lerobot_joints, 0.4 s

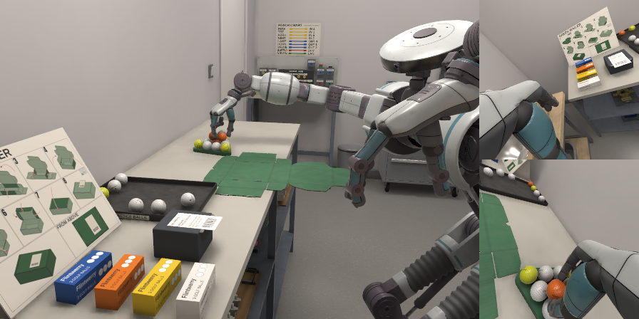R joints 142 95 -97 81 108 -67 -35, 612 -779 80, 0 0 -100, 95 31 0, 28, tips 22 25 154, 22 91 155, 9 55 80. L joints 35 80 46 121 87 -101 24, 518 521 277, 0 0 -100, -100 0 0, 119, tips 21 14 152, 30 -130 154, 6 -130 154. Torso joints 289. Base. Camera 862 1070 494, -17 -95 -28, -98 18 1
{"right_j1.pos": 141.7, "right_j2.pos": 94.9, "right_j3.pos": -97.3, "right_j4.pos": 80.6, "right_j5.pos": 107.8, "right_j6.pos": -67.1, "right_j7.pos": -35.4, "right_grip.pos": 23, "right_thumb_x.pos": 21.8, "right_thumb_y.pos": 24.9, "right_thumb_z.pos": 153.5, "right_index_x.pos": 22.3, "right_index_y.pos": 90.7, "right_index_z.pos": 155.3, "right_middle_x.pos": 8.6, "right_middle_y.pos": 55.4, "right_middle_z.pos": 80.1, "left_j1.pos": 35.3, "left_j2.pos": 80.1, "left_j3.pos": 45.6, "left_j4.pos": 121.0, "left_j5.pos": 87.2, "left_j6.pos": -100.7, "left_j7.pos": 24.1, "left_grip.pos": 100, "left_thumb_x.pos": 21.4, "left_thumb_y.pos": 13.5, "left_thumb_z.pos": 151.9, "left_index_x.pos": 29.9, "left_index_y.pos": -129.6, "left_index_z.pos": 153.6, "left_middle_x.pos": 5.7, "left_middle_y.pos": -130.1, "left_middle_z.pos": 154.5, "t1.pos": 288.8, "forward.pos": 0.0, "left.pos": 0.0, "turn_left.pos": 0.0}

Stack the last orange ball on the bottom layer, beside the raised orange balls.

{"right_j1.pos": 142.1, "right_j2.pos": 93.8, "right_j3.pos": -95.2, "right_j4.pos": 81.3, "right_j5.pos": 106.5, "right_j6.pos": -68.9, "right_j7.pos": -32.7, "right_grip.pos": 26, "right_thumb_x.pos": 21.8, "right_thumb_y.pos": 22.7, "right_thumb_z.pos": 153.5, "right_index_x.pos": 21.8, "right_index_y.pos": 93.8, "right_index_z.pos": 155.3, "right_middle_x.pos": 8.6, "right_middle_y.pos": 54.7, "right_middle_z.pos": 92.0, "left_j1.pos": 35.2, "left_j2.pos": 80.1, "left_j3.pos": 45.6, "left_j4.pos": 120.9, "left_j5.pos": 87.2, "left_j6.pos": -100.6, "left_j7.pos": 24.1, "left_grip.pos": 100, "left_thumb_x.pos": 21.4, "left_thumb_y.pos": 13.5, "left_thumb_z.pos": 151.9, "left_index_x.pos": 29.9, "left_index_y.pos": -129.6, "left_index_z.pos": 153.6, "left_middle_x.pos": 5.7, "left_middle_y.pos": -130.1, "left_middle_z.pos": 154.5, "t1.pos": 288.8, "forward.pos": 0.0, "left.pos": -0.2, "turn_left.pos": 0.0}
